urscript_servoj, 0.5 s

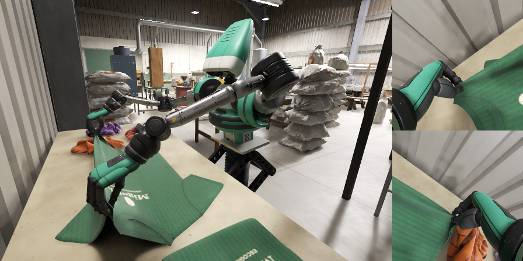R joints 72 49 -53 86 48 -64 32, 677 -281 963, 17 -1 -99, 99 -1 17, 0, tips 16 36 125, 22 51 126, 2 46 124, -12 47 122, -28 48 109. L joints -43 137 29 83 91 -24 42, 676 330 962, 16 0 -99, -99 0 -16, 0, tips 16 -36 125, 21 -51 126, 6 -51 126, -13 -47 122, -28 -49 109. Torso joints 225. Base. Camera 678 773 1268, -47 -84 -29, -88 48 1
servoj([1.2614, 0.8523, -0.9296, 1.5004, 0.8293, -1.1181, 0.5619]) # right
rq_move(255) # right
set_thumb([0.016, 0.036, 0.125]) # right
set_index([0.022, 0.051, 0.126]) # right
set_middle([0.002, 0.046, 0.124]) # right
set_ring([-0.012, 0.047, 0.122]) # right
set_little([-0.028, 0.048, 0.109]) # right
servoj([-0.7576, 2.3827, 0.5134, 1.4480, 1.5872, -0.4126, 0.7415]) # left
rq_move(255) # left
set_thumb([0.016, -0.036, 0.125]) # left
set_index([0.021, -0.051, 0.126]) # left
set_middle([0.006, -0.051, 0.126]) # left
set_ring([-0.013, -0.047, 0.122]) # left
set_little([-0.028, -0.049, 0.109]) # left
set_torso([0.225])
set_base([0.000, 0.000, 0.0000])

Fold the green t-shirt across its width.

servoj([1.3323, 0.8571, -0.8690, 1.5362, 0.8121, -1.1436, 0.5576]) # right
set_thumb([0.021, 0.077, 0.103]) # right
set_index([0.018, 0.027, 0.114]) # right
set_middle([0.005, 0.038, 0.120]) # right
servoj([-0.6280, 2.3508, 0.5258, 1.4799, 1.5456, -0.4299, 0.7627]) # left
set_thumb([0.020, -0.078, 0.103]) # left
set_index([0.018, -0.027, 0.114]) # left
set_middle([0.005, -0.038, 0.119]) # left
set_ring([-0.012, -0.046, 0.122]) # left
